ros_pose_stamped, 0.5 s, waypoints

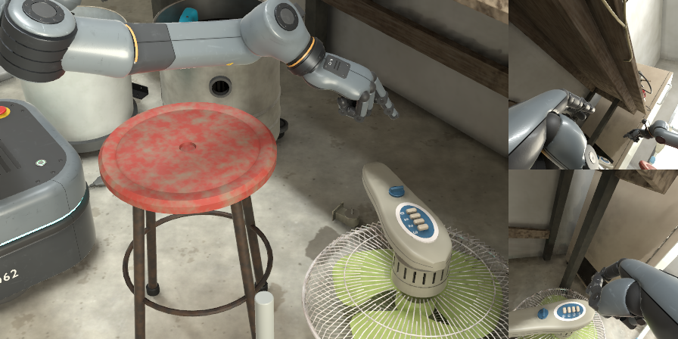R 533 -623 474, 25 4 -97, 56 -82 11, 0, tips 35 77 94, 29 106 123, 6 40 65, -13 37 60. L 463 38 500, -26 -96 -9, -89 28 -36, 96, tips 17 13 122, 29 -106 124, 6 -107 125, -18 -107 121. Camera -207 -1402 1165, 45 66 -60, 82 -58 -2
right_pose: {position: {x: 0.5331, y: -0.6231, z: 0.4739}, orientation: {x: 0.945, y: 0.299, z: 0.128, w: 0.018}}
right_gripper: {position: 0.0000}
right_thumb: {thumb_x: 0.0355, thumb_y: 0.0774, thumb_z: 0.0944}
right_index: {index_x: 0.0291, index_y: 0.1062, index_z: 0.1233}
right_middle: {middle_x: 0.0056, middle_y: 0.0402, middle_z: 0.0650}
right_ring: {ring_x: -0.0130, ring_y: 0.0373, ring_z: 0.0597}
left_pose: {position: {x: 0.4632, y: 0.0383, z: 0.4996}, orientation: {x: 0.332, y: -0.661, z: 0.500, w: 0.451}}
left_gripper: {position: 0.0960}
left_thumb: {thumb_x: 0.0168, thumb_y: 0.0126, thumb_z: 0.1220}
left_index: {index_x: 0.0291, index_y: -0.1059, index_z: 0.1235}
left_middle: {middle_x: 0.0056, middle_y: -0.1069, middle_z: 0.1246}
left_ring: {ring_x: -0.0180, ring_y: -0.1070, ring_z: 0.1210}

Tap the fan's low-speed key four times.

right_pose: {position: {x: 0.5602, y: -0.6880, z: 0.4284}, orientation: {x: 0.872, y: 0.483, z: -0.049, w: -0.057}}
right_thumb: {thumb_x: 0.0360, thumb_y: 0.0778, thumb_z: 0.0945}
right_index: {index_x: 0.0293, index_y: 0.1101, index_z: 0.1206}
right_middle: {middle_x: 0.0056, middle_y: 0.0402, middle_z: 0.0649}
right_ring: {ring_x: -0.0128, ring_y: 0.0374, ring_z: 0.0596}
left_pose: {position: {x: 0.4632, y: 0.0383, z: 0.5005}, orientation: {x: 0.331, y: -0.661, z: 0.500, w: 0.451}}
